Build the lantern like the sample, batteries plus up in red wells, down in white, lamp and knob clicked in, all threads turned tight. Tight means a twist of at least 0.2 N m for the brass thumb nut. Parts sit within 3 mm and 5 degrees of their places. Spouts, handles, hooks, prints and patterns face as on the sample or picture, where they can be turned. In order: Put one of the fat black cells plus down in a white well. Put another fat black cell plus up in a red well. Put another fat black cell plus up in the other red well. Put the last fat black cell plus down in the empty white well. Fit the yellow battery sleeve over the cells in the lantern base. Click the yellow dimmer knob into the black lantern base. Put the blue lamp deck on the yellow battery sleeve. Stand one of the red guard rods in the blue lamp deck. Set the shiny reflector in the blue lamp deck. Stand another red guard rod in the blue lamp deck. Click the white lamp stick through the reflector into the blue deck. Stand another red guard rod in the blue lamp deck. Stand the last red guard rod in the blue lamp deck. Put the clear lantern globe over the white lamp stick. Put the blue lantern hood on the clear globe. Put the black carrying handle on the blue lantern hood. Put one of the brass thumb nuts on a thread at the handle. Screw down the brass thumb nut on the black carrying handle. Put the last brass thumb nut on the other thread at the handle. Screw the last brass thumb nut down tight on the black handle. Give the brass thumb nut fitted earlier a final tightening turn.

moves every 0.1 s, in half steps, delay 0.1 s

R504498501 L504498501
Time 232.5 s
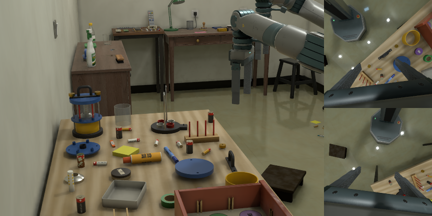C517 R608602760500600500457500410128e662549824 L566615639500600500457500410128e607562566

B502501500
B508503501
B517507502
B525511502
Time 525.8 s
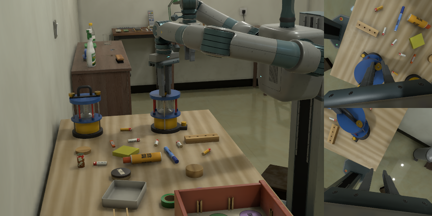C517 R529610788500600500456500590035e540556871 L499631714500600500424500435025e546565643

L501498498502544501500
L501498498502532501500
L501498498502524501500
L503498499500520500500
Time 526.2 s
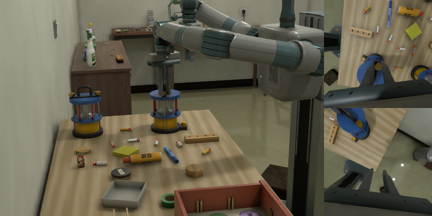C517 R529610788500600500456500590035e540556871 L499631714500600500411500454025e545566643

L503498499500520500500
L503498499500518500500
L503498499500518500500
L503498499500518500500
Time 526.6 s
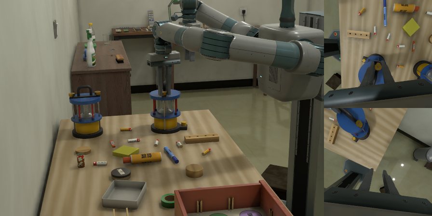C517 R529610788500600500456500590035e540556871 L499631714500600500407500463025e545567643

L503498499500518500500
L503498499500518500500
L503498499500518500500
L501498498500520500500
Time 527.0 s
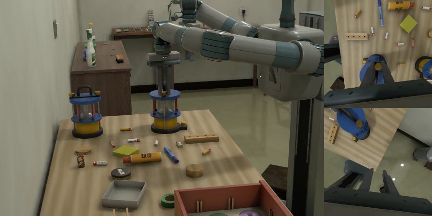C517 R529610788500600500456500590035e540556871 L499631714500600500404500473024e545568643

L501498498500528500500
L501498498500538500500e499502502
L501498498500546500500
L501498498500552500500
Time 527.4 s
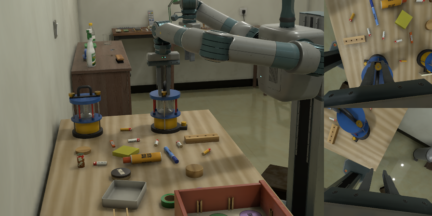C517 R529610788500600500456500590035e540556871 L498631714500600500401500488023e545568643

L500498500500554500500
L500498500502552501500
L500498500502544501500
L503498499500490500500
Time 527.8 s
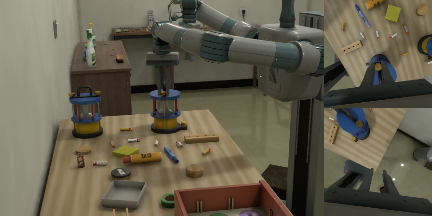C517 R529610788500600500456500590035e540556871 L498631714500600500401500516023e544569643

hold
hold
hold
hold
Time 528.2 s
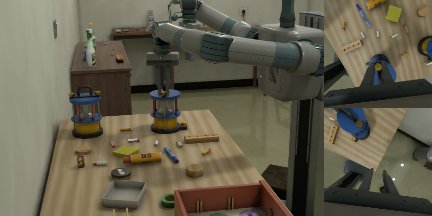C517 R529610788500600500456500590035e540556871 L498631714500600500401500511023e544570643

L503498499500498500512
hold
hold
hold
L503494499
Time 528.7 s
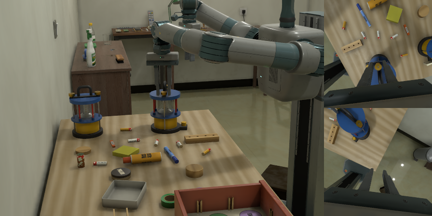C517 R529610788500600500456500590035e540556871 L498631714500600500400501510035e544569643

L503484499
L504466501500498500500
L504442506500492500500e503464514
L504426517500482500500
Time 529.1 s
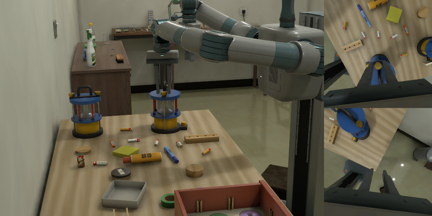C517 R529610788500600500456500590035e540556871 L498628714501600500400501509035e544569643

L504424534500466500500
L503438553500450500500
L503460572500434500500
L503480582499424502500e489470575
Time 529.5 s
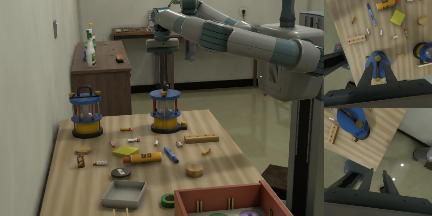C517 R529610788500600500456500590035e540556871 L498617720501600500401501489035e545561648

L504494589499418502500
L505498588499418502500
L505502583500422500500
L504510572500430500500
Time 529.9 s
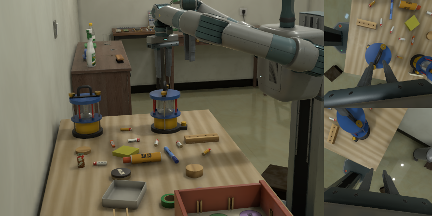C517 R529610788500600500456500590035e540556871 L498616734500600499415500447035e543556661

L503522555502446501500
L503530537502462501500
L504532519e494512515
L503526508
